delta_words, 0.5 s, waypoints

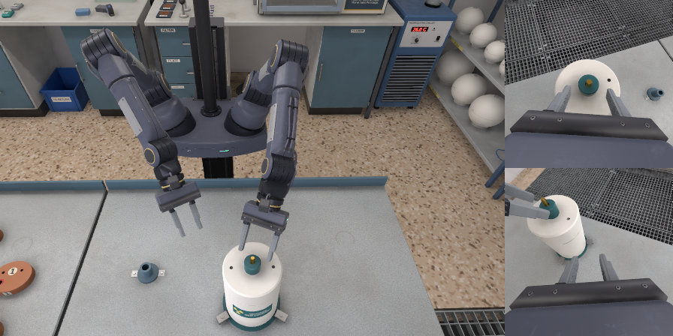R -161 776 514, 34 74 -58, -87 0 -50, 40. L 19 772 444, -24 77 -59, -92 0 38, 68. Base. Camera 1043, 1 72 69, 100 -1 0

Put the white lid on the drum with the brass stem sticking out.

R right 0 tipaway 0 L right 20 up 63 away 48 tipaway 0 B500500500
